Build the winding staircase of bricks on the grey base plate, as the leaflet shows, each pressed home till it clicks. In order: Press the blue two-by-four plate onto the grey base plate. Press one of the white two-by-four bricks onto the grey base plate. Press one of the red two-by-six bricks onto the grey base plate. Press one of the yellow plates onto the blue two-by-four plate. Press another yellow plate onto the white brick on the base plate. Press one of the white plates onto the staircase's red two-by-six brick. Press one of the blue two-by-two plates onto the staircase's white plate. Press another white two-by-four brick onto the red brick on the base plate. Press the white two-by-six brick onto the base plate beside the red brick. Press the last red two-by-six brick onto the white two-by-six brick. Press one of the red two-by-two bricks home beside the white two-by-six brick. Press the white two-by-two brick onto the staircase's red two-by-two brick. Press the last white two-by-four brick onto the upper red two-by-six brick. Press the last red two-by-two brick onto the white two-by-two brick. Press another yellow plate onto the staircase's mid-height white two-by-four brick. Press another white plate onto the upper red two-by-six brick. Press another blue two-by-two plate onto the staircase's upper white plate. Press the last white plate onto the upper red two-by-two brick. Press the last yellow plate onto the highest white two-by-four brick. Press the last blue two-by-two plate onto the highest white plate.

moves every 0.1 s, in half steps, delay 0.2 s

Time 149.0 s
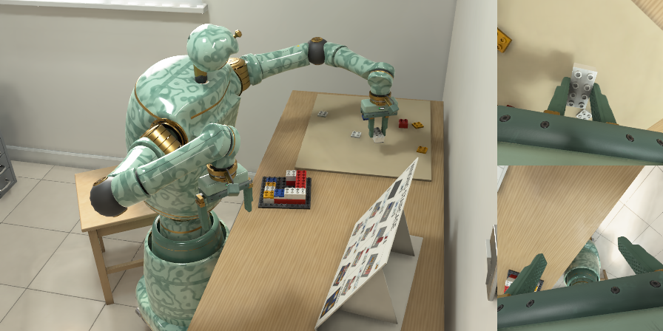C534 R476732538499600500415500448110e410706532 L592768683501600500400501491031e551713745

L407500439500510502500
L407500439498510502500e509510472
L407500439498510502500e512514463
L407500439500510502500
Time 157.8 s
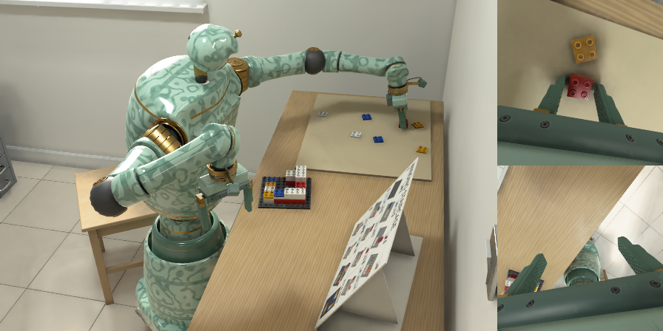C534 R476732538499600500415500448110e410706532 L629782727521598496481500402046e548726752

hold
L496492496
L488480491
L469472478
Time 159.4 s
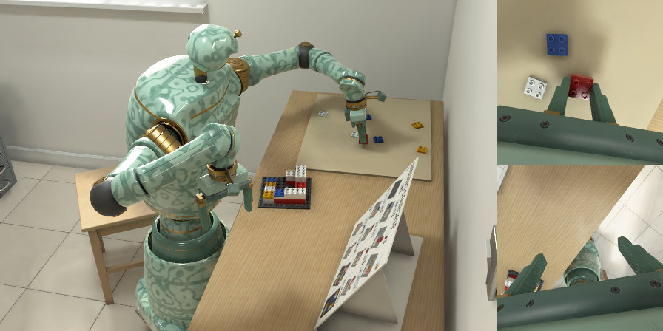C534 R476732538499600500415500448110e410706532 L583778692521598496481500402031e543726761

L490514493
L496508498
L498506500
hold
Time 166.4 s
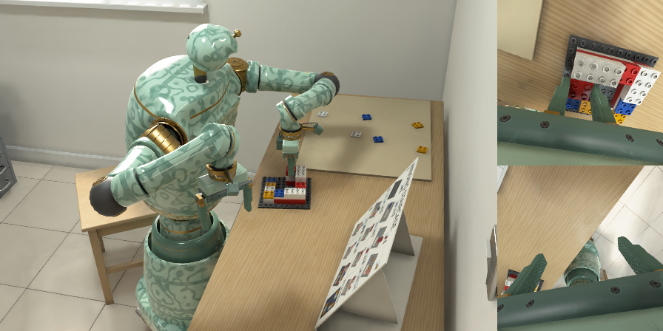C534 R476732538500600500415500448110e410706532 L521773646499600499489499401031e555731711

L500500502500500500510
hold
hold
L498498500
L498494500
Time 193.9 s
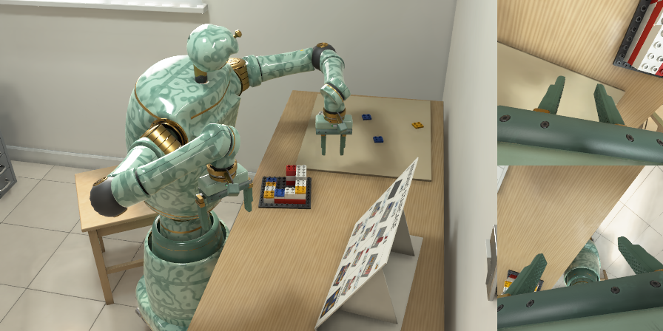C534 R476732538500600500415500448110e410706532 L561766664499600499400499506046e554713736

L576498578502494500500
L576500576
L576500578500496498500
L574500578500496498500
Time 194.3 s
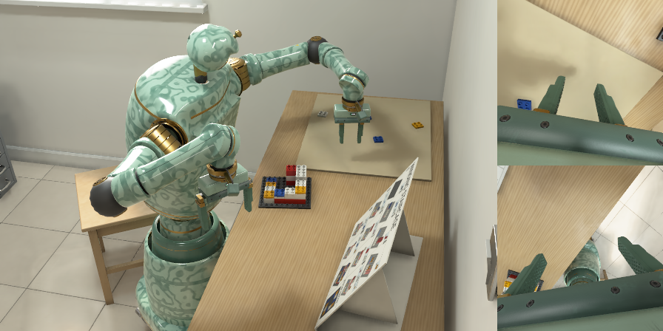C534 R476732538500600500415500448110e410706532 L578766681499600499400499503046e550713747

L574504578
L574512574502496500500
L573526570
L563538563
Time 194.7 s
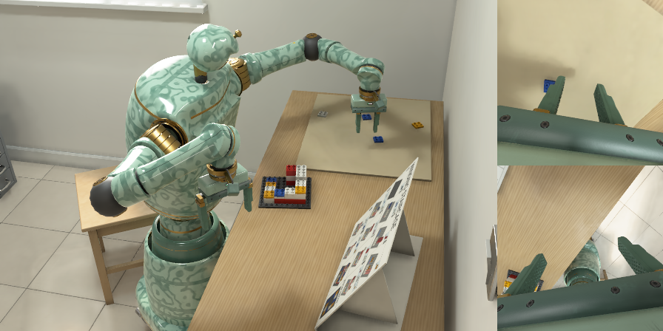C534 R476732538500600500415500448110e410706532 L592767695499600500400499501046e547713753

L542540542
L519534519
L506520504
hold
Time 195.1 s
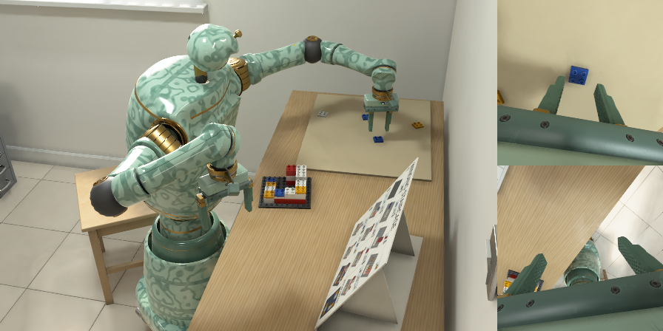C534 R476732538500600500415500448110e410706532 L602776704499600500400499500046e547716753

L498500498500500498500
hold
hold
hold
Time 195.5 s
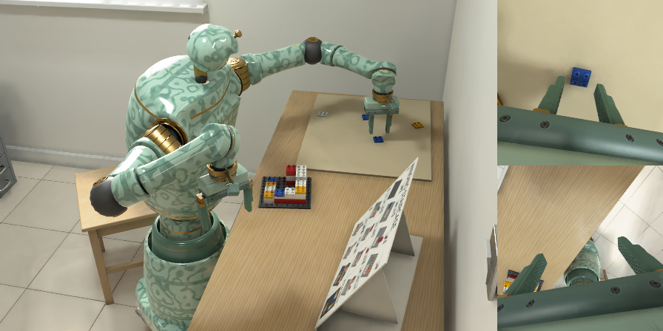C534 R476732538499600500415500448110e410706532 L602776704500600500400500500046e547717753

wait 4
L500506500
L500514500
L498524502
L498530502
L500526500
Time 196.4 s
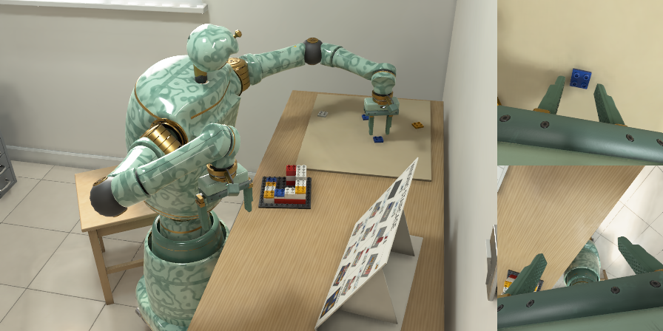C534 R476732538499600500415500448110e410706532 L602779704500600500400500500046e547718753

L500518500
hold
hold
hold
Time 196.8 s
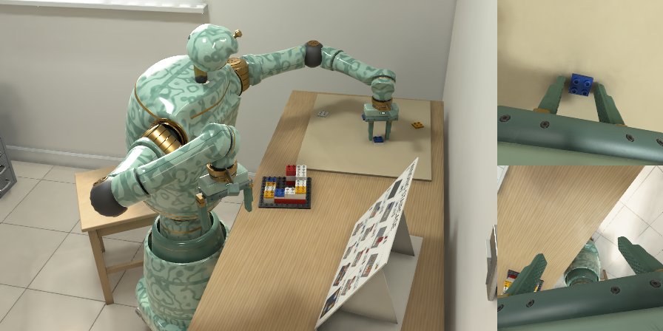C534 R476732538499600500415500448110e410706532 L602783704500600500400500500046e548720753

L500500500
L500502500
L498502500
hold
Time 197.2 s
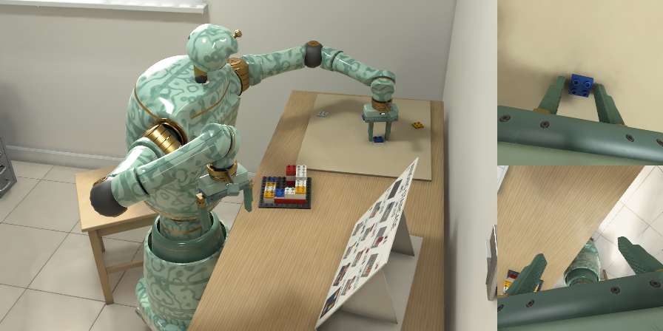C534 R476732538499600500415500448110e410706532 L602784704500600500400500500046e548720753

hold
hold
L500498500
L500496500
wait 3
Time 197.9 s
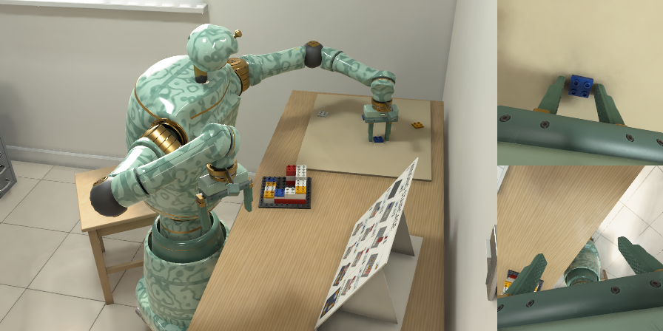C534 R476732538499600500415500448110e410706532 L602784704500600500400500500046e548720753

L498498500500498500474
hold
L500498502
hold
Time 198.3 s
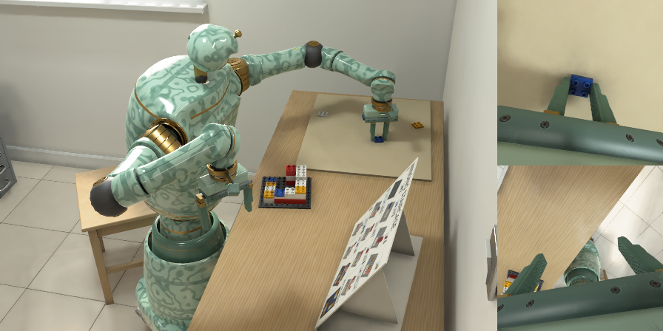C534 R476732538499600500415500448110e410706532 L602783704500600500400500499031e548720753

L500492500
L498478498
L490456492
L477434481
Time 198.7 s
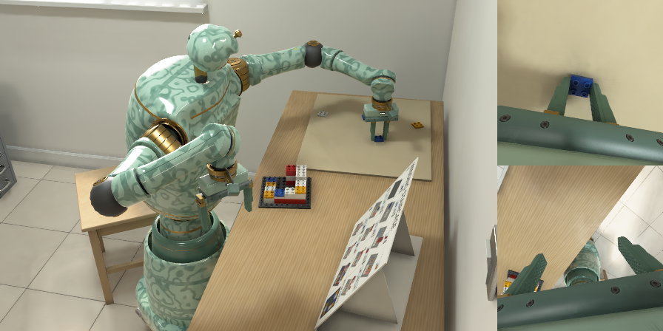C534 R476732538499600500415500448110e410706532 L602781704500600500400500499031e548719753

L462430462500502500500
L445442445
L433462435500502502500
L428478428500504502500
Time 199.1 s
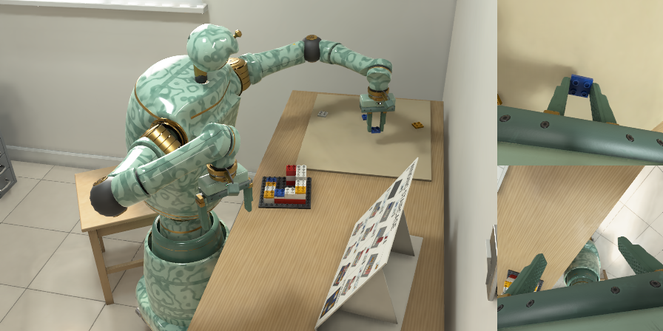C534 R476732538499600500415500448110e410706532 L593767695501600500400501500031e547714753

L426490426
L426496426500504502500
L426500426498504502500
L426500424498504500500
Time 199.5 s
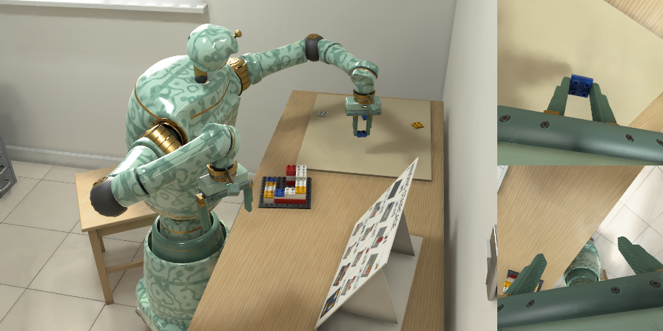C534 R476732538499600500415500448110e410706532 L579765681500600500400500502031e549712748

L426498426500504500500
L426500426500504500500
L426500426498504502500
L426500426498504502500
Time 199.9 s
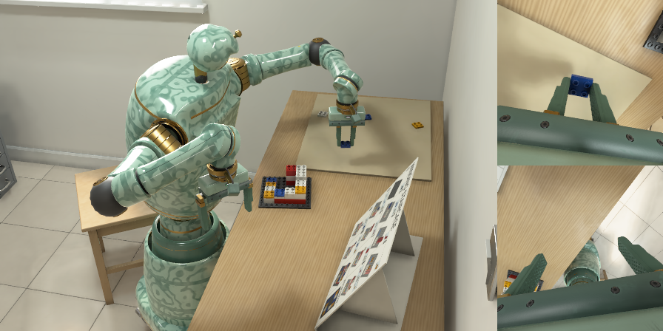C534 R476732538499600500415500448110e410706532 L563765665500600500400500505031e553713738

L426498426498504500500
L426500426500504500500
L428500426500504500500
L428500426498504500500
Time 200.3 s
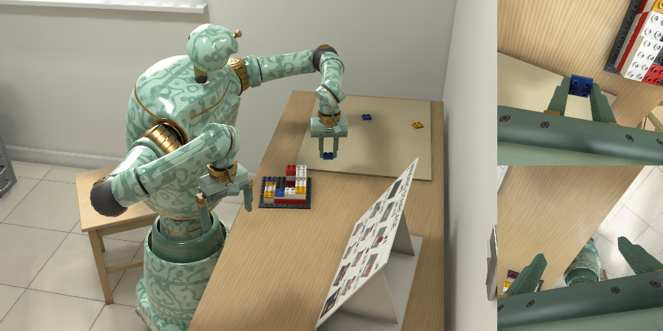C534 R476732538499600500415499448110e410706532 L547765650500600500400500508031e556713723

L430500428498504500500
L431502430e492514417
L445506445
L466510466
